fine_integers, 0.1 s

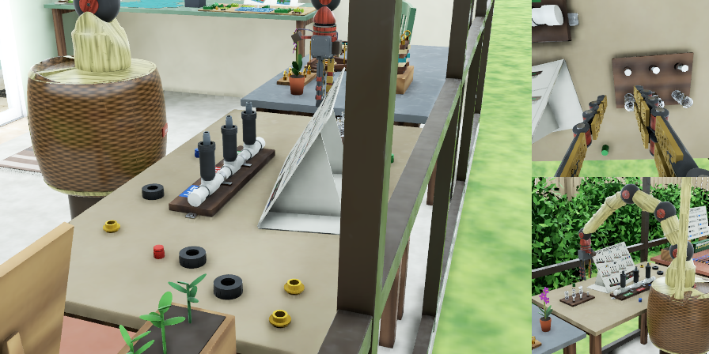R 668 -35 148, -1 -1 -100, 27 96 -1, 42. Base. Camera 651 -1793 633, -8 92 -38, 100 8 -1
66805,-3476,14808,-4283,-31048,165,4173,0,0,0

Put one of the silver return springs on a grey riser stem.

70132,98,12722,-4274,-31135,54,4175,3,7,1
